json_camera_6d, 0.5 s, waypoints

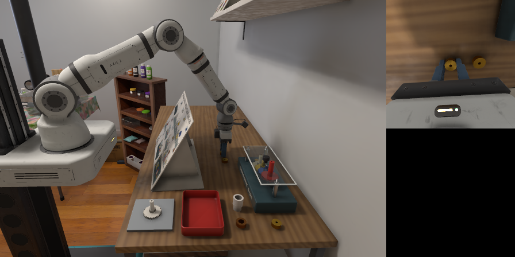R 138 110 1045, -1 92 39, 1 39 -92, 26. Base. Camera 1324, 1 -92 -39
{"arm": {"position": [0.138, 0.110, 1.045], "rotation": [1.000, 0.006, 0.018, 0.014, 0.395, -0.919], "gripper": 0.026}, "base": [0.000, 0.000, 0.000]}

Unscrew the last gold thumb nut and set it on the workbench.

{"arm": {"position": [0.137, 0.112, 1.046], "rotation": [1.000, 0.005, 0.020, 0.016, 0.395, -0.919], "gripper": 0.000}, "base": [0.000, 0.000, 0.000]}
